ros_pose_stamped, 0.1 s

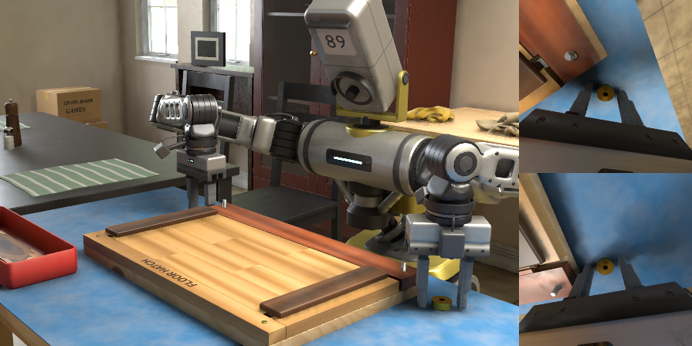R 340 -203 875, 0 0 -100, -7 -100 0, 46. L 380 387 876, 0 0 -100, -66 75 0, 46. Base. Camera 1230 859 1287, -69 -69 -23, -71 71 1
right_pose: {position: {x: 0.3395, y: -0.2029, z: 0.8754}, orientation: {x: 0.999, y: -0.034, z: 0.000, w: 0.000}}
right_gripper: {position: 0.0460}
left_pose: {position: {x: 0.3802, y: 0.3873, z: 0.8761}, orientation: {x: -0.350, y: 0.937, z: -0.001, w: 0.001}}
left_gripper: {position: 0.0460}
base: {forward: 0.0000, left: 0.0000, turn_left: 0.000}

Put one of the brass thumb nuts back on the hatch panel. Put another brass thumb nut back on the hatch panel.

right_gripper: {position: 0.0060}
left_gripper: {position: 0.0060}
base: {forward: 0.0001, left: 0.0000, turn_left: 0.000}
